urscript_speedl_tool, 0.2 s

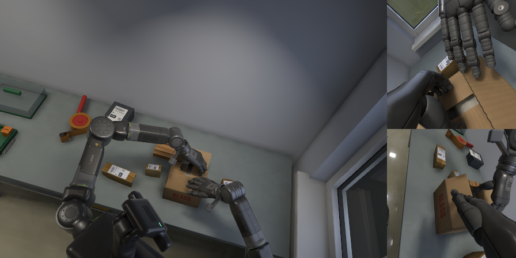R 245 1228 599, 6 100 -6, -68 9 73, 29, tips 56 103 75, 26 141 101, 4 154 102, -18 146 97, -39 123 85. L 195 1258 760, 0 100 0, -97 0 23, 68, tips 15 -6 124, 21 -88 125, 4 -89 126, -12 -89 122, -27 -91 109. Base. Camera 1387, 13 77 62, 99 -16 0

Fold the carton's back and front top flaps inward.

speedl(in_tool([-0.002, 0.001, 0.001, 0.00, 0.00, 0.00]), a=5) # right
rq_move(180) # right
set_thumb([0.000, 0.000, 0.000]) # right
set_index([-0.004, -0.008, 0.008]) # right
set_middle([0.000, 0.000, 0.000]) # right
set_ring([0.000, 0.000, 0.000]) # right
set_little([0.000, 0.000, 0.000]) # right
speedl(in_tool([0.000, 0.000, 0.000, 0.00, 0.00, 0.00]), a=5) # left
rq_move(73) # left
set_thumb([0.000, 0.000, 0.000]) # left
set_index([0.000, 0.000, 0.000]) # left
set_middle([0.000, 0.000, 0.000]) # left
set_ring([0.000, 0.000, 0.000]) # left
set_little([0.000, 0.000, 0.000]) # left
set_base([0.000, 0.000, 0.00])
